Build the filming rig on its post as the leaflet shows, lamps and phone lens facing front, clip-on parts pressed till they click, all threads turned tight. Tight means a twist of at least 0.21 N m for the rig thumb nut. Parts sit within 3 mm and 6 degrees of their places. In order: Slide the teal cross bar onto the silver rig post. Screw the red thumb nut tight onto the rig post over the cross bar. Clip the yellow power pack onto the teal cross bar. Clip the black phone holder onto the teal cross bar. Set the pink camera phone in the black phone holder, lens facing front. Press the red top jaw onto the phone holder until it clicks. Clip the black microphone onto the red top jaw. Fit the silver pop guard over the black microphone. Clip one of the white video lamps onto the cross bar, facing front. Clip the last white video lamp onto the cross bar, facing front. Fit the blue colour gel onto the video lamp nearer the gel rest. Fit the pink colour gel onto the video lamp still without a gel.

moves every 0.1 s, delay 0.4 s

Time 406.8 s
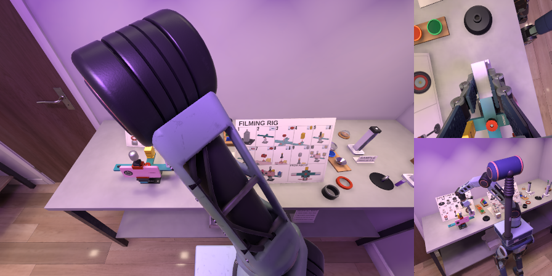C546 R465630349527596501501501400021e488519285 E500546

R500507501
R500505500
R500505500
hold
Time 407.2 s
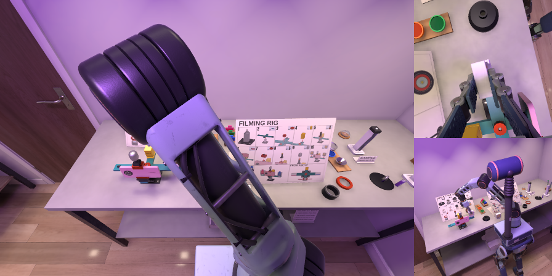C546 R465635353527596501501501400021e485522289 E500546

hold
R500506500
R500509500
R500511500
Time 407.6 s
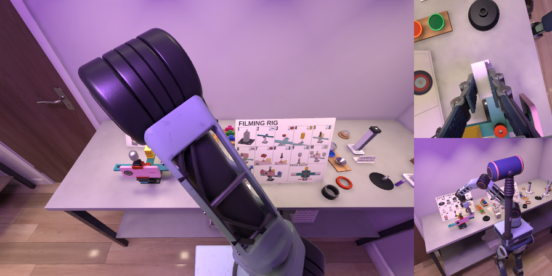C546 R465637354527596502501502400021e484523290 E500546

R500514500
R500516500
R500501501
hold
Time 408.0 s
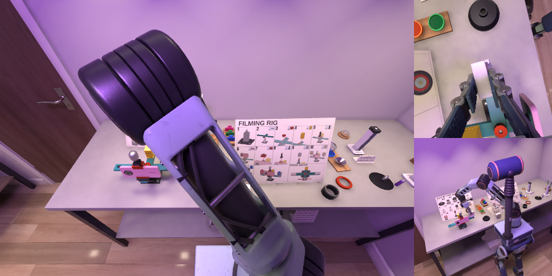C546 R464637354528596502501502400021e484524290 E500546

hold
hold
hold
hold
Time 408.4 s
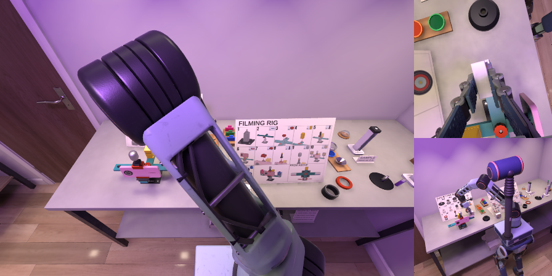C546 R464637354527596502501502400021e484523289 E500546

R501490496
R501480492
R500481488
R500490487
R500497491
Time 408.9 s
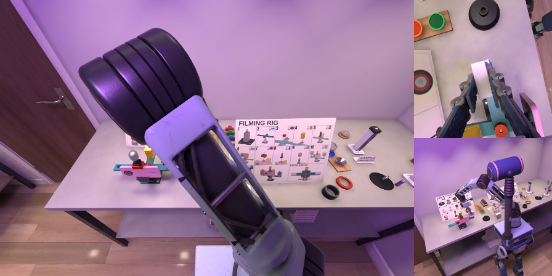C546 R465637354527596502501502400021e485523289 E500546

hold
hold
hold
R500506509
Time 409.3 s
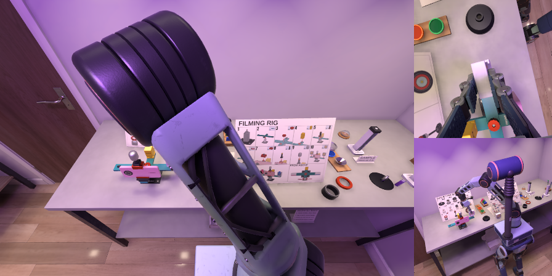C546 R465630349527596502501502400021e488519285 E500546

R500512516
R500514514
R501512506
R500508501
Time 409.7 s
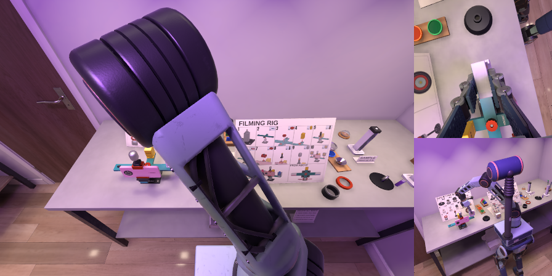C546 R465630349527596502501502400021e488518285 E500546

R500506500
R500506500
R500505500
R499503500
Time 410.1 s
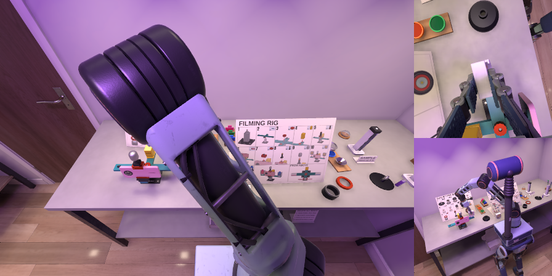C546 R465635354527596501501501400021e485522289 E500546

hold
hold
R500501500
R500504500
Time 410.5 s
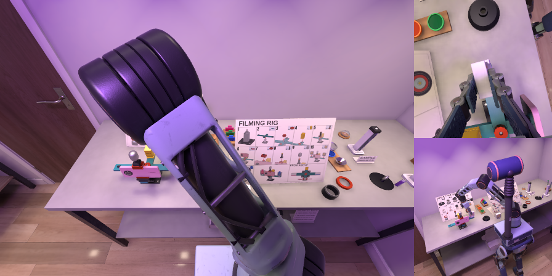C546 R465638354527596502501502400021e484523290 E500546

R499505500
R499507500
R499509500
R500511500
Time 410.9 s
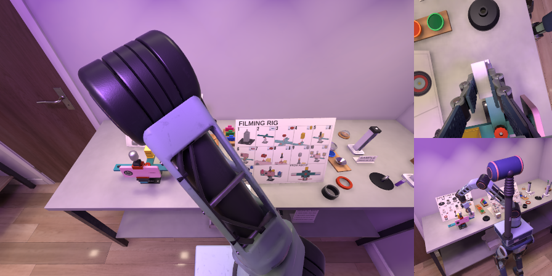C546 R465638354527596502501502400021e484523290 E500546

R499514500
R499515499
R499501501500500500500
R499501500
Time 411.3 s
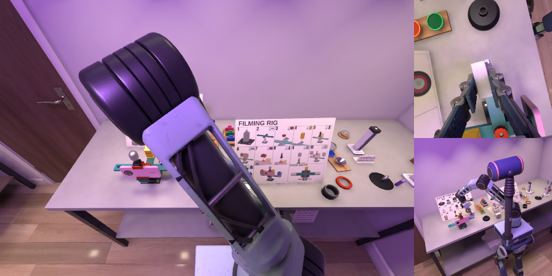C546 R465639354527596502501502400021e483524291 E500546

hold
hold
hold
hold
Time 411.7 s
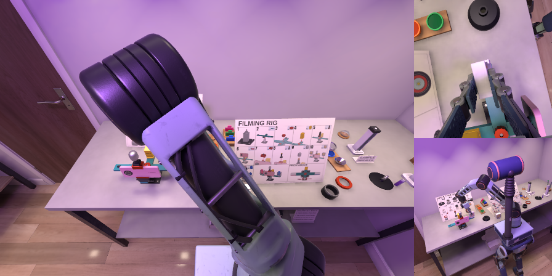C546 R465639354528596501501501400021e484524291 E500546

R499501499501500501515
hold
hold
hold
R501494500
